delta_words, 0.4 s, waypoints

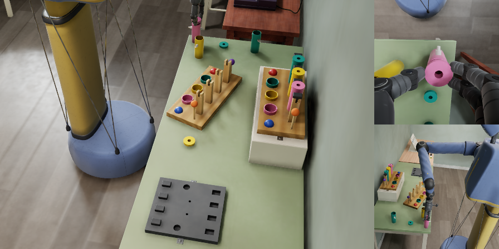R 56 1211 2003, 1 100 1, 23 -1 97, 38, tips 0 -30 176, 15 31 178, -15 30 178. Base. Camera 1353, 0 70 71, 100 -1 0

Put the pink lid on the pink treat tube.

R left 2 down 12 tipaway 0 close 15t500512497i500490498m500490498 B500500500
